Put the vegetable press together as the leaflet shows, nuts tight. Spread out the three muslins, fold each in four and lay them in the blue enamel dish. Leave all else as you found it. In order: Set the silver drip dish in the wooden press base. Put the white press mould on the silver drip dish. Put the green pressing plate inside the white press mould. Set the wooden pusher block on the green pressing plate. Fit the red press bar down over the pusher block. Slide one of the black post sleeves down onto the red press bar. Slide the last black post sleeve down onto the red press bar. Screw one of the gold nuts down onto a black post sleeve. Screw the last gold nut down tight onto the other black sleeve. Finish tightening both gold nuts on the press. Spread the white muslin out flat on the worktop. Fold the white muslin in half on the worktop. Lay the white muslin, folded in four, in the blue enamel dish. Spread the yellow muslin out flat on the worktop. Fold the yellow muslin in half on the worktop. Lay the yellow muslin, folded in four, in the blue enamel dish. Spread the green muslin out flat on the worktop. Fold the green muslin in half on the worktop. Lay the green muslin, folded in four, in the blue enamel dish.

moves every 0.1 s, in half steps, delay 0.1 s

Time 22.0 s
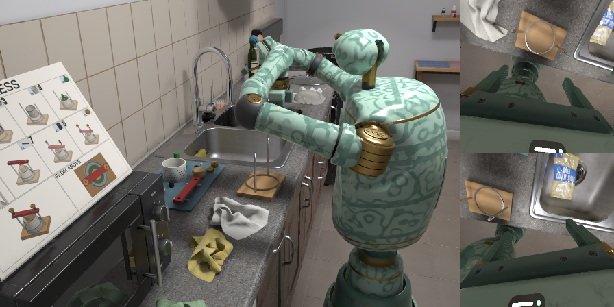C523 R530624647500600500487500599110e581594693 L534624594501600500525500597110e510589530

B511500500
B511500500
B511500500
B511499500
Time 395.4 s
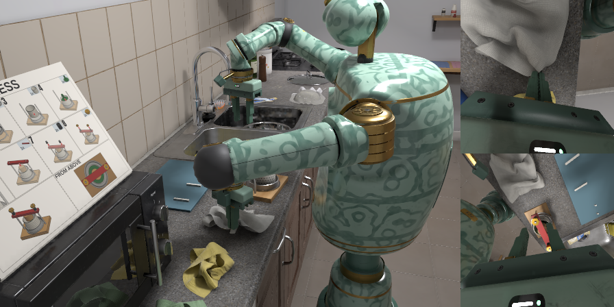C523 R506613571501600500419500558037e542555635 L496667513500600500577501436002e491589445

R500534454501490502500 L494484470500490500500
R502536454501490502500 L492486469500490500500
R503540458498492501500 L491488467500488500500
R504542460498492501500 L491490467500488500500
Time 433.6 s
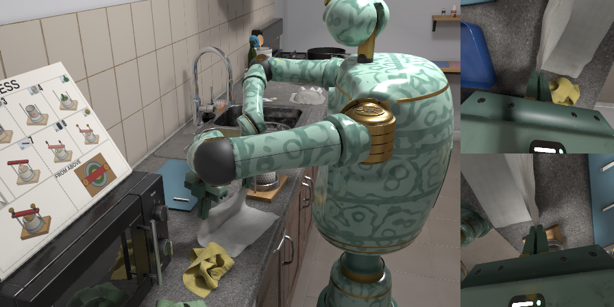C523 R508660561490598515416483551003e524580620 L477660515485598509582517446002e492585441

R538520478 L538520478503500503500
R534522481501502504500 L534524481
R532526481499502504500 L532528481501500502500
R530530482499502504500 L531530484503500503500
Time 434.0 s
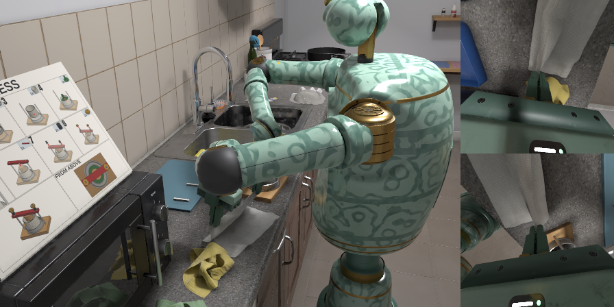C523 R515664556486598515417480553003e521582615 L485664511483598511582521447002e493587436

R529532484499502504500 L528532482
R529536484499500502500 L526534483
R523536486497500503500 L525538485
R520538489 L522540488
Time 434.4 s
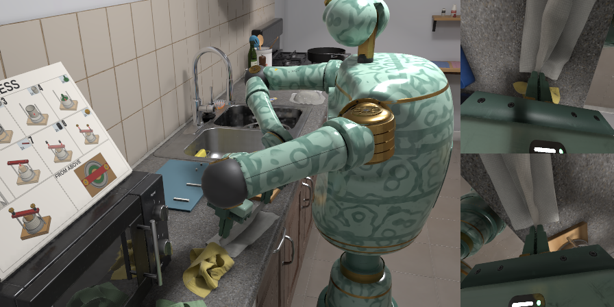C523 R522672552483598514419478554003e519590610 L491672507481597513582523447002e496594432

R516532492496500501500 L516532492
R511524493 L511522493
R505512497 L505512497
L502504499
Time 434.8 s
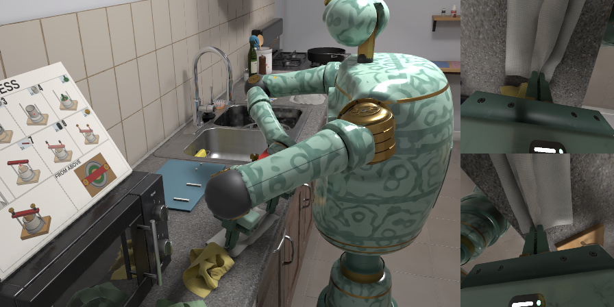C523 R525678551483598513419479554003e520595609 L494678505481597513582522447002e497597431

hold
hold
hold
R500498500500500500512 L500498500498502501512
R500496500500500500540 L500496500498502499540
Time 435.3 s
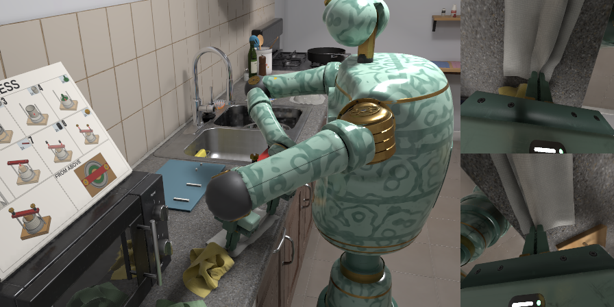C523 R525678551483598512419479554003e520595609 L495678505481597512582522447002e497598431

R500492500498500501500 L500494500
R502492499498500499515 L500492500497500497515
R502494499 L502492499
R500494500
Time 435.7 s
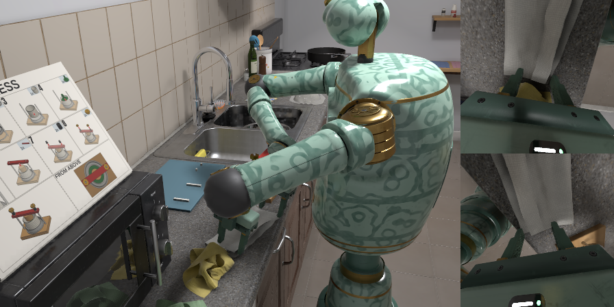C523 R525677550483598511419480555056e520594609 L494677505483598511581520446056e496596432

L500498500499500498500
L500498500
hold
R500500500498498501500
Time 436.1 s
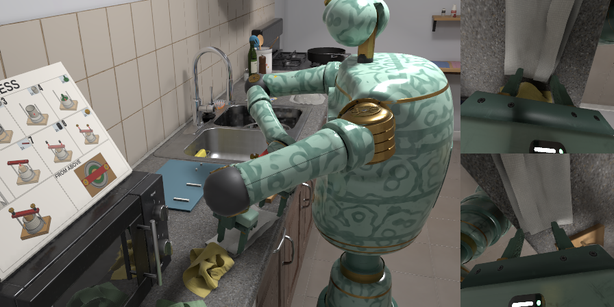C523 R525677550483598511419480555056e520594610 L494677505484598510582519446056e496596433

hold
R502500501500500500500
hold
hold
R498496499499500498495 L501496502499500498494
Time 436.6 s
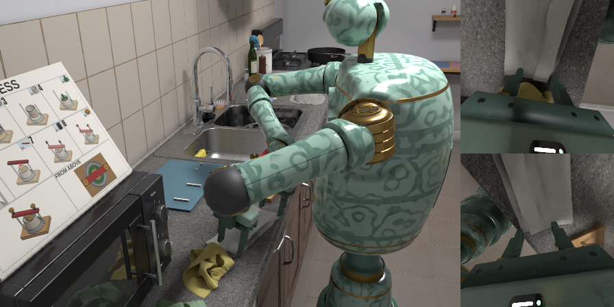C523 R525677551483598511418480554056e520594610 L494677505484598510582519446056e496596433

R496492499497500495481 L501492504497500497479
R494490500494500491500 L502490508494500493500
R491488498493500489484 L503488512493500489484
R489490497493500489500 L503490512493500487500
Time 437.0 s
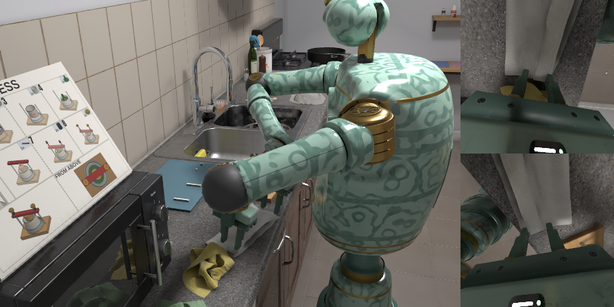C523 R524675550488599508418486555023e521593613 L495675506488599508582514445021e494594436

R489492497493500487489 L503492510493500487490
R490498494490500486500 L503498510491500488500
R491502496491500488497 L503502510491500488500
R493504496493500489500 L502504508493500489500
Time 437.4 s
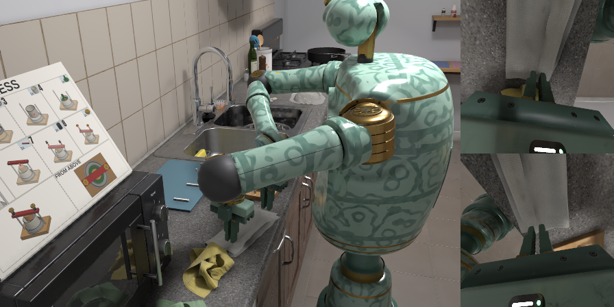C523 R522674550496600503417495555009e522593616 L495674508496600502583505445007e493592440

R497504497494500493500 L502502506496500493500
hold
R500500500 L502500501499500498503
L500500500500500500503
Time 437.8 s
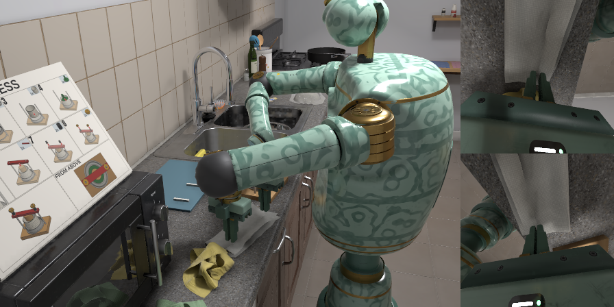C523 R520675549502600499417502555003e524594618 L495675509502600499583498445007e492592443

L500500500500500500497
hold
hold
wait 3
R502502499 L502502499
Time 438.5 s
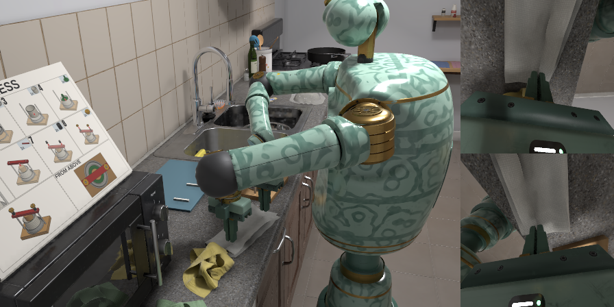C523 R520675549501600499417502555003e524594618 L495675509502600499583498445004e492592443

hold
R502504499 L500504500
L500504500
R500504500
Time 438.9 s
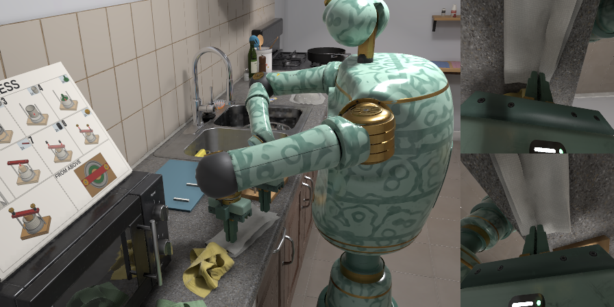C523 R521676549501600499417502555003e524594618 L495676509502600499583498445004e492593443

L502502499
R500504500 L500504500
L500504500
R502502499
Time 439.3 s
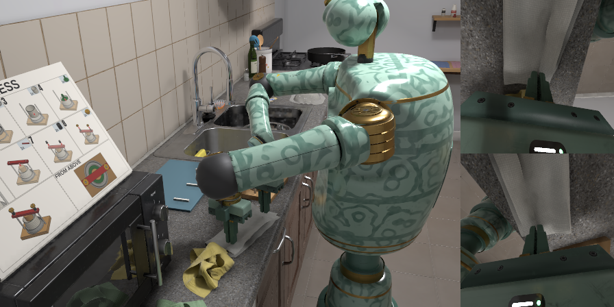C523 R520676549501600499417502555003e524595618 L495677509502600499583498445004e492593444

R502502499 L502502499
R502504499 L502502499
R500504500 L500504500
R500504500
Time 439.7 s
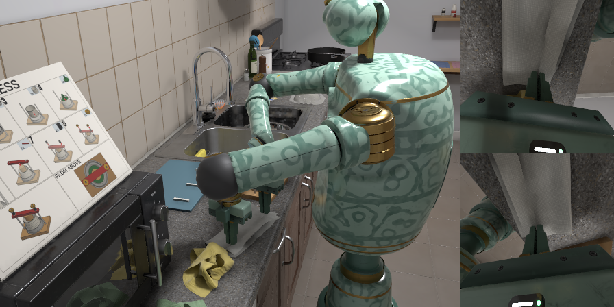C523 R521677549501600499417502555003e524596618 L495677509502600499583498445004e492594444

L502502499
R502502499 L502502499
R502504499 L502504499
R500504500
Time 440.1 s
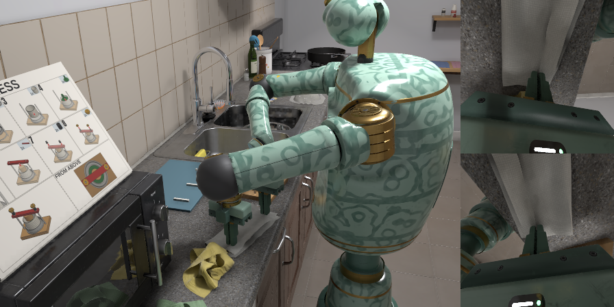C523 R521678549501600499417502555003e524596617 L495678509502600499583498445004e492594444

R500502500 L500502500
R500502500 L500502500
R502502499 L500504500
R502504499 L500504500
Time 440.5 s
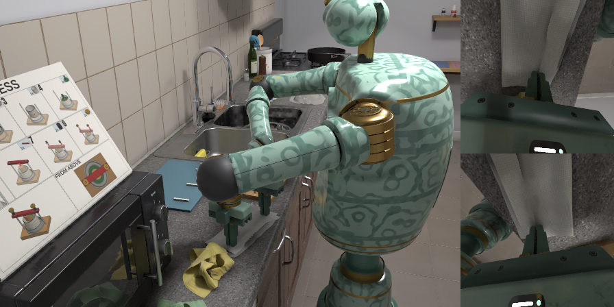C523 R520679549501600499417502555003e524597617 L495679509502600499583498445004e492595444

hold
L502500499
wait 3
R500500500 L500500500
R500502500 L500502500
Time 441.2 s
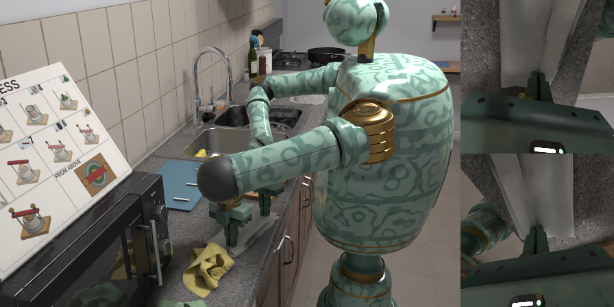C523 R521679549501600499417502555003e524597617 L495679509502600499583498445004e492595444

hold
R502502499 L502502499
R502504499 L502504499
L500504500
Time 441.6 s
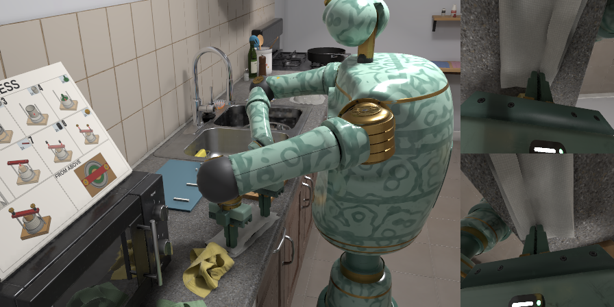C523 R521680549501600499417502555003e524598617 L495680509502600499583498445004e492595444

R500502500 L500502500
R500504500 L500502500
L502504499
hold
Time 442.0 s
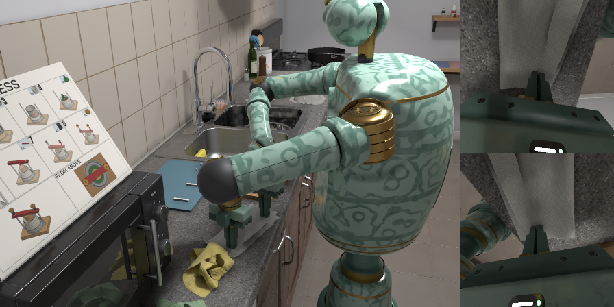C523 R521680549501600499417502555003e524598617 L495681509502600499583498445004e492596444

L500504500500500500497
hold
R500502500 L500502500500500500506
hold
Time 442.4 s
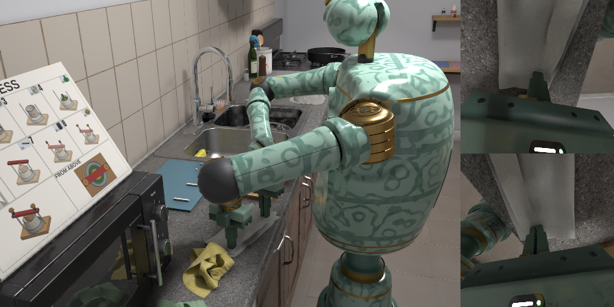C523 R521680549501600499417502555003e524598617 L495681509502600499583498445000e492596444

hold
hold
hold
hold
L500500500
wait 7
R502502499500500500507 L502502499500500500508
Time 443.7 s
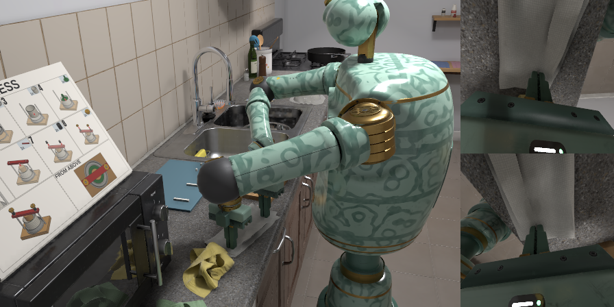C523 R521680549501600499417502555003e524598617 L495681509502600499583498445002e492596444

R502502499500500500514 L504502499500500500514
R504502499
R504502499500500500507 L501502498500500500507
R504502499 L501502498
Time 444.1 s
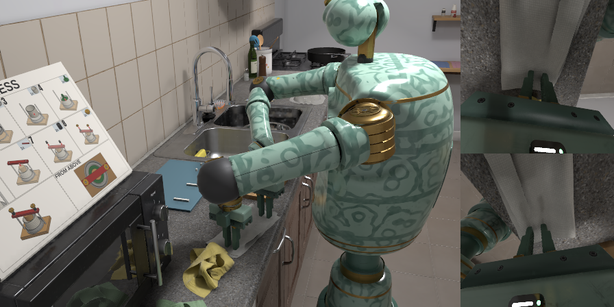C523 R521680549501600499417502555023e524598617 L496681509502600499583498445022e492596444

R504502499500500500507 L503502497500500500507
hold
R504502499500500500506 L502502499500500500506
L502502499
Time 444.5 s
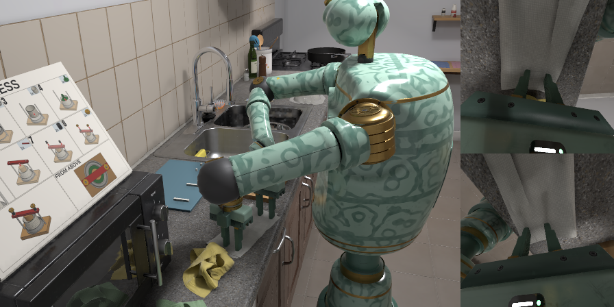C523 R521680548501600499417502555035e524598617 L496681509502600499583498444034e492596444

R504502499499500498507 L501502498500500500507
L503502497
R503502497
hold
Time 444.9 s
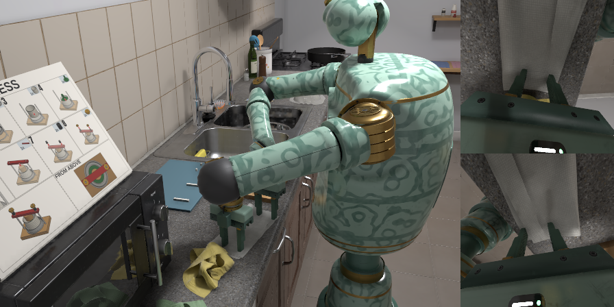C523 R522680548502600499417502555042e524598616 L496681509502600499583498444041e492596444

hold
hold
R502496499500502500500 L502498499
R502488499500502500497 L502490499
R501478502502504499500 L500480500
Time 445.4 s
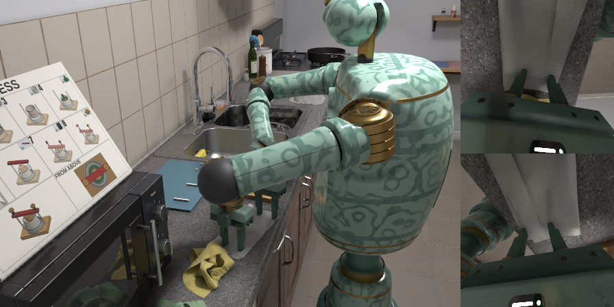C523 R522680548502600499417502556042e524598616 L496680509502600499583498444042e492596444

R497474505506506498497 L498474501500500500496
R488478509508510498500 L492476500
R479486516509514496497 L482482503500498500496
R476492521511516493500 L476488504
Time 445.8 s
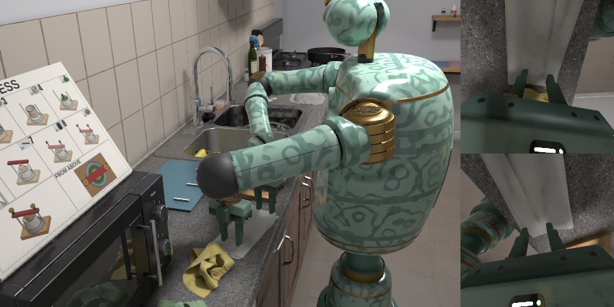C523 R520675550503600504421500562033e522592615 L494675509502600499583498445034e492592443

R475496523511514493500 L474494505501500502500
R473498524509514494500 L472498505
R473500524507514494500 L472500505
R475504523505512495500 L475504507
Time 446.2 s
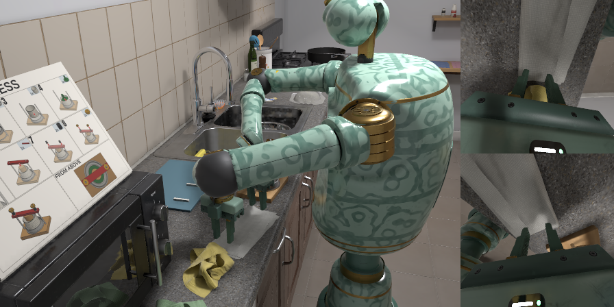C523 R514674555509599510428500570033e522590615 L488675510501600499583499445034e492592444

R477508523505510497500 L477508506500500500497
R482508517505508497500 L483510505
R487506512503506497500 L488510503
R493504506 L494504502
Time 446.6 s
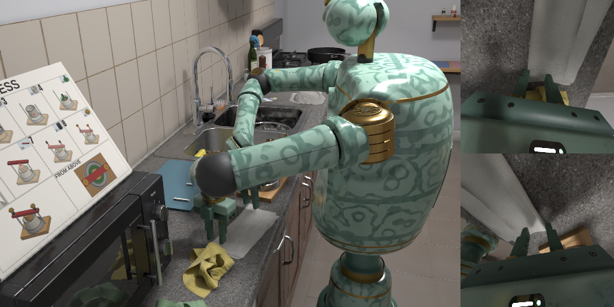C523 R510676559513598512433500574033e522590615 L484677511501600499584498445031e491594445

L498500501
hold
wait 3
R502502499 L500502500
R502504499 L500506500
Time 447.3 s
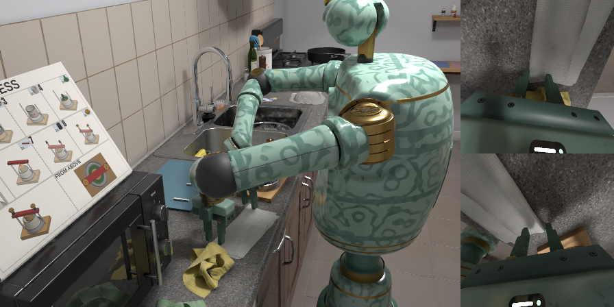C523 R509676559513598512433500574033e522591615 L484677511501600499583499445031e491594446

R501508498 L502510499
R501510498 L501510498
R501508498 L499510498
R501506498 L499508498
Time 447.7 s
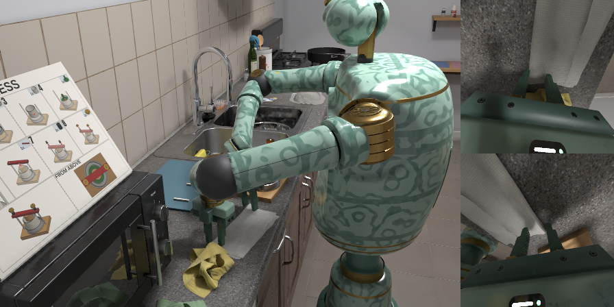C523 R510678559513598512433500574033e522592615 L484679511501600499583498445031e492595446

hold
R500500500 L500500500
R500498500498498501497
R500498500500498500496
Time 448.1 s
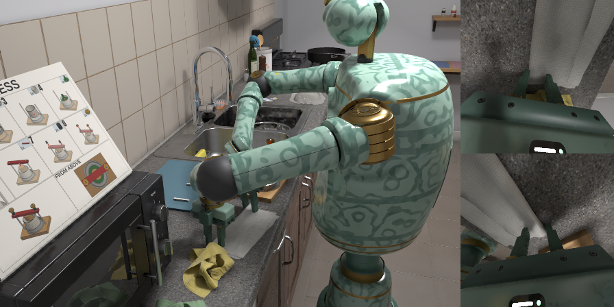C523 R510679558513598512433500574033e522592614 L484680511501600499583498445031e492596446

R502500499500500500500
R500500500501500502503
hold
R502498499500500500500
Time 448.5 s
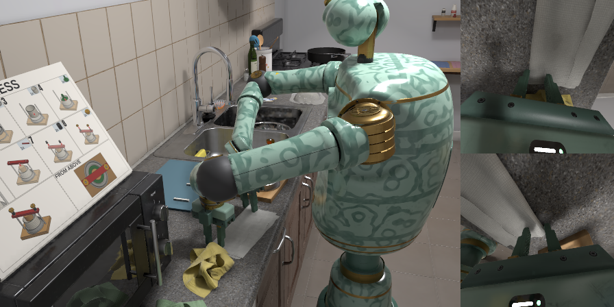C523 R509679558512599512432499573032e522592614 L484680511501600499583498445031e492596446

hold
R500500500
R501502502 L500502500
R502504501 L500504500
R502506501 L502506499
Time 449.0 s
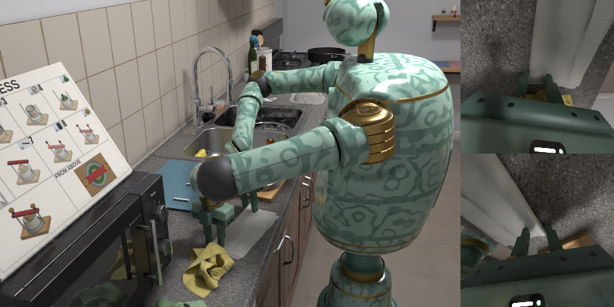C523 R510679558512599512432499574032e522593615 L484680511501600499583499445031e492596446

R502506499 L502506499
R500506500 L502504499
R501506502 L502506499
R502506501
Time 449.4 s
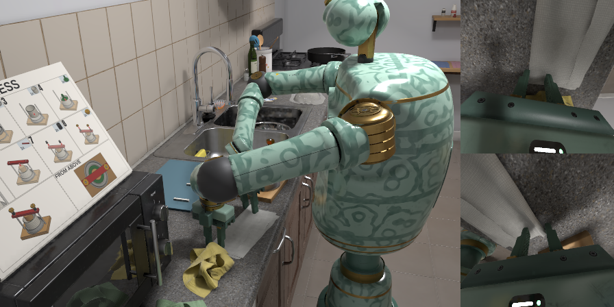C523 R510680559512599512432500574032e522593615 L484681511501600499583499445031e492596446

hold
hold
R501506502500500500493 L502506499500502500494
hold
R501504502
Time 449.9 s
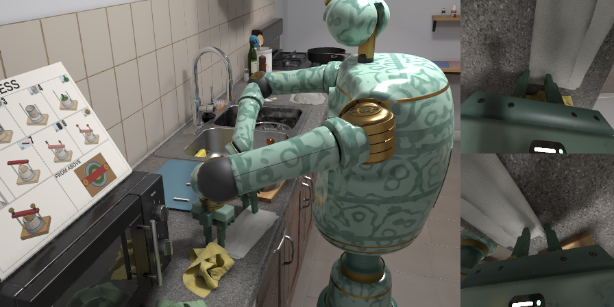C523 R510680558512599511432500574026e522593615 L484681511501600499583499444031e492596446

L500504500
hold
R501506502 L502506499
R501506502502500499496 L502506499502498499496
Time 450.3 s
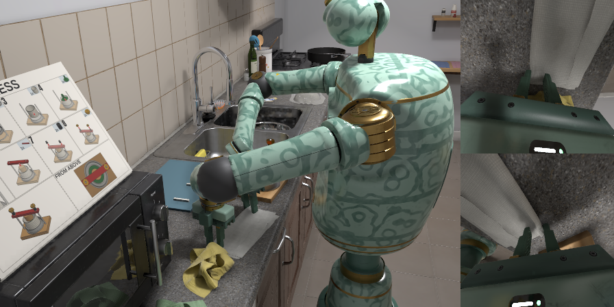C523 R510680558512599511432500574025e522593615 L484681511501600499583498444026e492596446

hold
L500504500500500500500
hold
R499504502502500501495 L500506500500500500494
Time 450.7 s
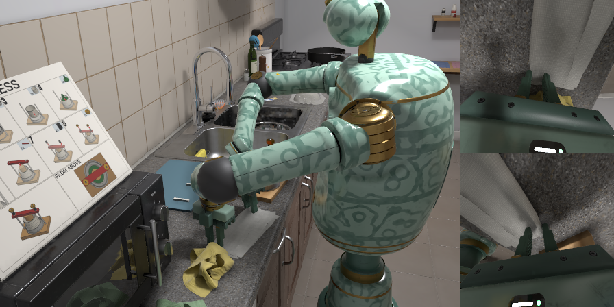C523 R510680558513599511432500574022e522593615 L484681511501600499583498444022e492596446

hold
R501506502500500500495 L499506498500500500495
hold
R501506502500500500496 L500506500500500500496
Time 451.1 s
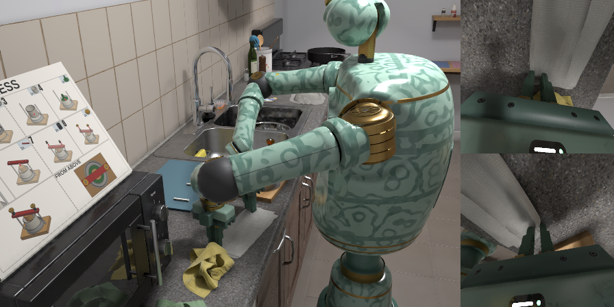C523 R510680558512599511433500574013e522593615 L484681511501600499583499445013e492596446

hold
R501504502502500499497 L499506498500500500497
hold
R502506501
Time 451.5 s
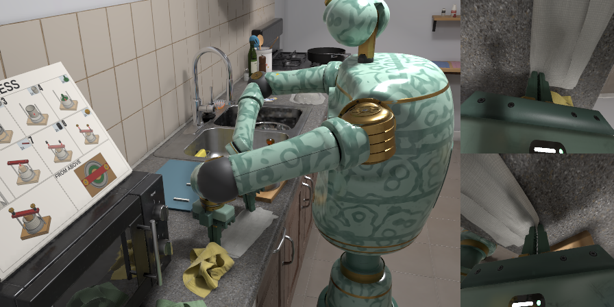C523 R510680558512599512433500574004e522593615 L484681511501600499583499444003e492596446

L499504498500500500495
hold
L500506500
hold
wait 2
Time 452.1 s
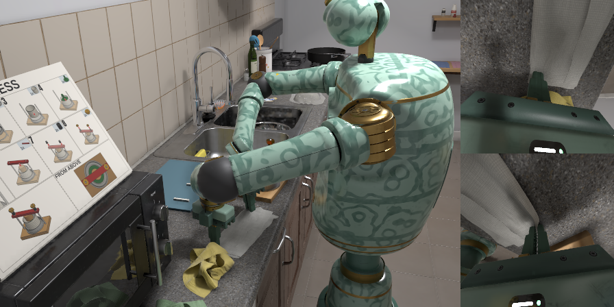C523 R510680558512599512433499574004e522593615 L484681511501600499583499444000e492596446

hold
R501504502
hold
R502506501
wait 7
L499504498
hold
R502504501
L501506498
R501506502
hold
hold
hold
